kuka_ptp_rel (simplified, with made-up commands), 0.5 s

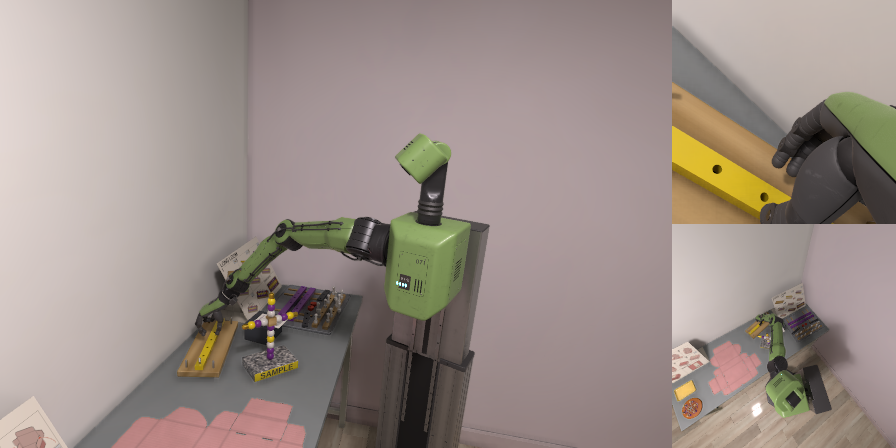R joints -58 74 54 6 121, 146 -753 74, 0 2 -100, 58 -82 -2, 33, tips 15 23 125, 23 71 126, 6 71 125, -10 41 66. Torso joints 789. Base. Camera 1067 345 895, -82 -51 -26, -54 84 6

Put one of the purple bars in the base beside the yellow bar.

PTP_REL {A1 0.53, A2 -0.49, A3 0.00, A4 -0.13, A5 -0.38}
GRIP(33.0)
SET_torso({t1 49.6})
